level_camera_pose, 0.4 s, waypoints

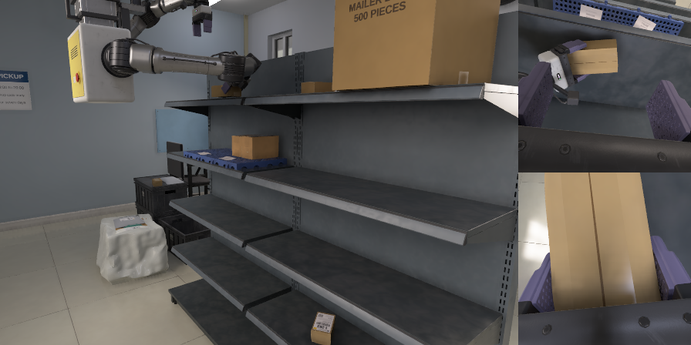R -138 -100 1714, -59 66 47, 63 0 78, 76. L -265 -362 1672, 0 100 0, -59 0 81, 94. Base. Camera 915, 0 18 98, 100 0 0
R465475678441566547563500578076 L434409668500600500441500581094 B500500500

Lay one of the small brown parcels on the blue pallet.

R466466679441566547563500578072
